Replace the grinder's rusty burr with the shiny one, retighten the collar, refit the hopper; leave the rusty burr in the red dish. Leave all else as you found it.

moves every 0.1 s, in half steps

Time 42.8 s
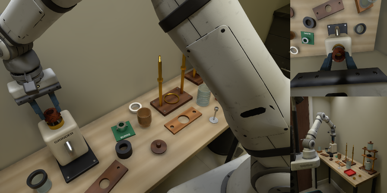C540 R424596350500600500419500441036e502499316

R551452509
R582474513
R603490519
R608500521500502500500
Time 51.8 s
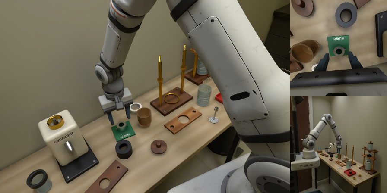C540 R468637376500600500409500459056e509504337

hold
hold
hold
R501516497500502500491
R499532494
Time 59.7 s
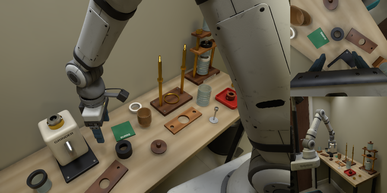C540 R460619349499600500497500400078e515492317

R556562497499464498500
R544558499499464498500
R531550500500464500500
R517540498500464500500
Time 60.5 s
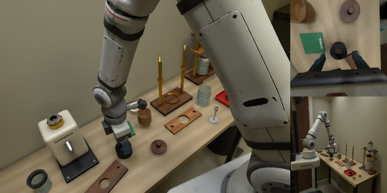C540 R472637349500600500542500409078e510497324

hold
hold
R500500500
R500508500500500500491
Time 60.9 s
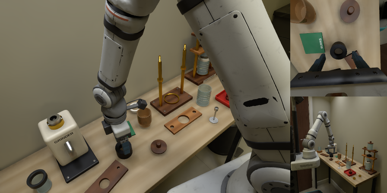C540 R472637349500600500542500409078e510497324

R500522500
R500536500
R501546502
R500544500
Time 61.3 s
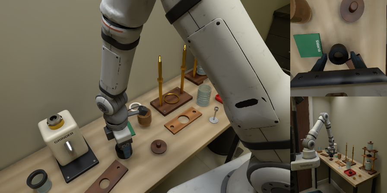C540 R473645349500600500542500409069e505501327

R500532500
R500518500
R500508500
hold
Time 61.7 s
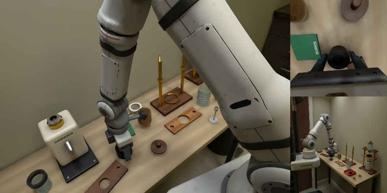C540 R472649349500600500542500409069e502504329

hold
R502498499500500500460
R502500499500500500460
R500500500500500500460
R500500500500500500460
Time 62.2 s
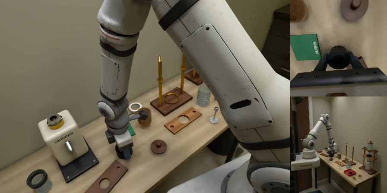C540 R472649349500600500542500409059e502504329

R500498500500500500490
R500498500500500500490
R500500500500500500490
R500500500
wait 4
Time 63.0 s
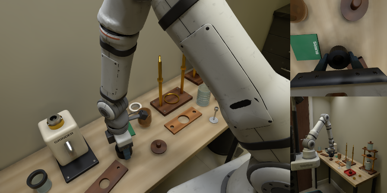C540 R472649349500600500542500409058e502504329

R500478500501484502500
R500454500501470502500
R497428499500464500500
R491410500499464498500
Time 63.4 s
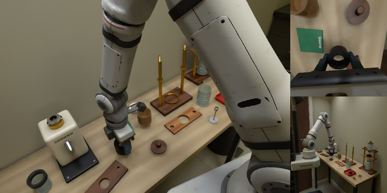C540 R472640349499600500558500419058e508498325

R479400502500464500500
R465402501500464500500
R451410499500462500500
R440416500500462500500
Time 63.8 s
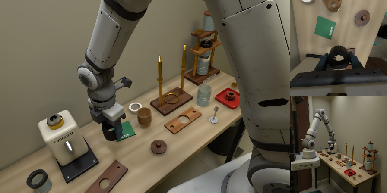C540 R465619349500600500578500438058e518491317

R432422502500464500500
R426426503500464500500
R419434504500464500500
R416440501500464500500
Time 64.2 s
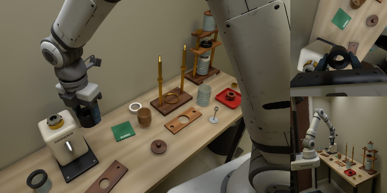C540 R449603349500600500592500462058e516490314

R412448503500466500500
R410458502500464500500
R417478503501464502500
R430496503499464503500
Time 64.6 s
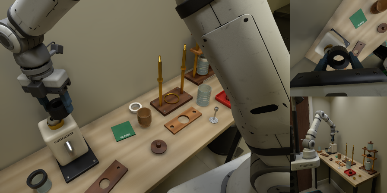C540 R430594350500600500599500488058e507496315

R454512502498464501500
R478522500500466500500
R493516499501480502500
R500504500501494502500
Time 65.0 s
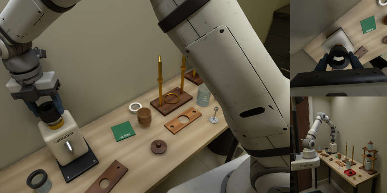C540 R424597350500600500599500511058e501500317

hold
hold
R500508500
R500518500
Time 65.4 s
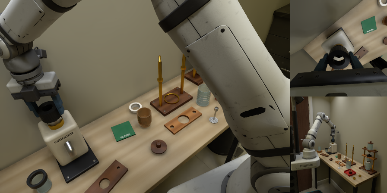C540 R424597350500600500599501511058e501500317

R500522500500504500500
R500520500500510500500
R500516500500522500500
R502512499500532500500
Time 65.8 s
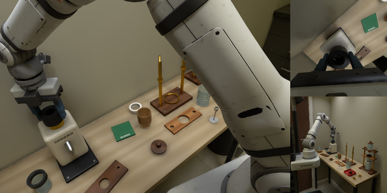C540 R424602350500600500600500502058e500501317

R502510499500536500500
R500508500500536500500
R500508500500532500500
R500506500500526500500
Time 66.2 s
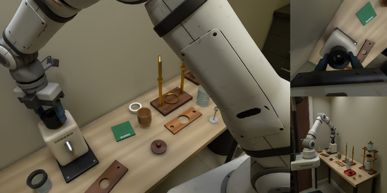C540 R424604350500600500597500476058e499502318

R500504500500516500500
hold
hold
R500504500500544500500
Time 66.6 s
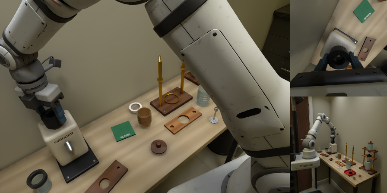C540 R424604350500600500595500469058e499502318

R500504500500590500500
R500504500498608501500
R500504500498610501500
R499504498498610501500
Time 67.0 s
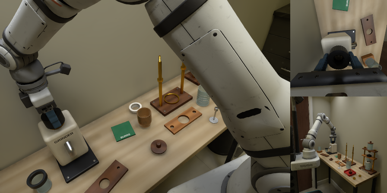C540 R424604350500600500550500413058e499502317

R499504498498610501500
R499504498498610501500
R499504498498608501500
R499502498498608501500
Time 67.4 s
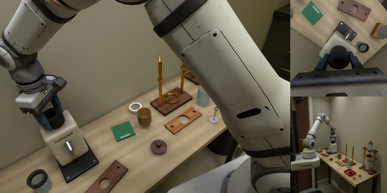C540 R424604350500600501471501404058e499502317

R499502498498610501500
R499502498496610502500
R497502499497610504500
R498502501499610503500
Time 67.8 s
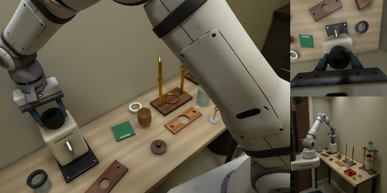C540 R424604350501600501410501456058e499502317

R498502501499610503500
R498502501499608503500
R498502501499608503500
R498502501499610503500
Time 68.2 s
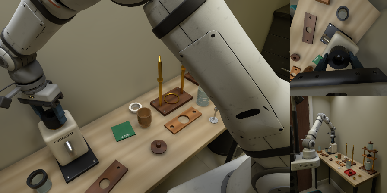C540 R424604350501600500406501535058e498502318

R498502501499610503500
R498502501499610503500
R498502501501610502500
R500502500501608502500
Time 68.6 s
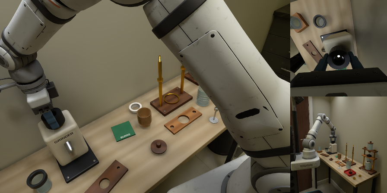C540 R424604350501600499462501593058e498502318

R500502500501600502500
R500502500501564502500
R500502500501524502500
hold
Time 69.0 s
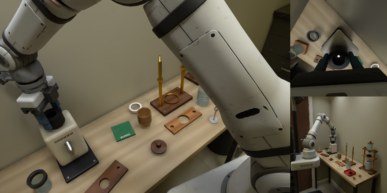C540 R423604350500600499510501599058e499502318

hold
R500502500501498502511
hold
hold
hold
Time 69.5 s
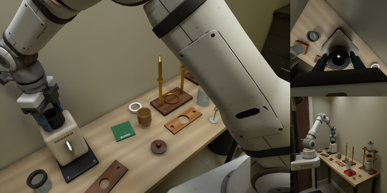C540 R424605350500600499510501599069e499502318

R500498500501492502500
R500498500500454500500
R500500500502414499500
R500500500502396499500
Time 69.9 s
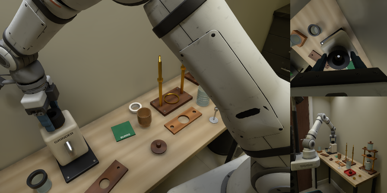C540 R423605350500600500477500597069e499502318

R500498500500392500500
R500498500500390500500
R500500500500390500500
R500500500500390500500
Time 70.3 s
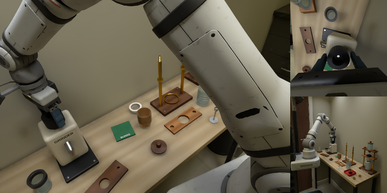C540 R423605350500600500413500550069e499502318

R500498500501392502500
R500498500501392502500
R502498499500390500500
R500500500502390499500
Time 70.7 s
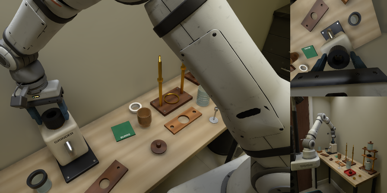C540 R424604350500600500404500470069e499502318

R500500500502392499500
R500500500500392500500
R500500500500390500500
R500500500502390499500
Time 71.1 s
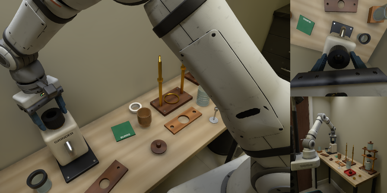C540 R423604350500600500456500410069e499502318

R502500499502390499500
R500498500500392500500
R500498500500392500500
R500500500501390502500
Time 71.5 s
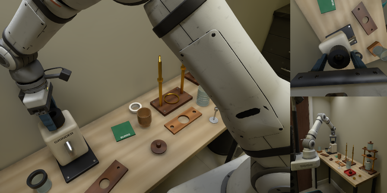C540 R424604350500600500536500407069e499502318

R500500500501390502500
R500500500502392499500
R500500500502392499500
R500500500500390500500
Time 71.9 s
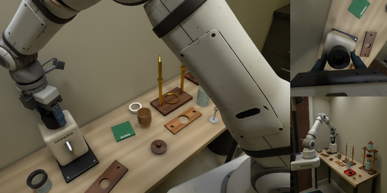C540 R424605350500600500588500453069e499502318

R502498499500398500500
R502500499500436500500
hold
hold
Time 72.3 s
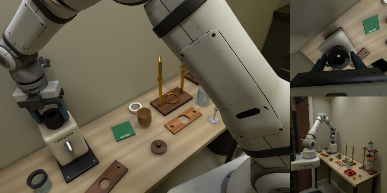C540 R424605350500600500599500511069e499502318

R500498500500500500460
R500498500500500500460
R500500500501500502460
R500500500501500502460
